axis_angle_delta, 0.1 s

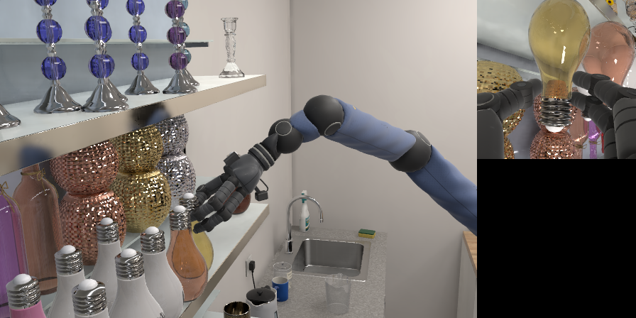R 912 407 136, 66 49 -57, -60 80 0, 36, tips 0 -30 176, 15 30 178, -15 28 178. Camera 514 1316 480, 30 -93 -22, -95 -30 -4

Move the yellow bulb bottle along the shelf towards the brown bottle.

position: 0.0 0.0 0.5; gripper: 2.1; thumb: 0.0 1.2 -0.4; index: 0.0 -0.9 -0.3; middle: 0.0 -0.8 -0.3
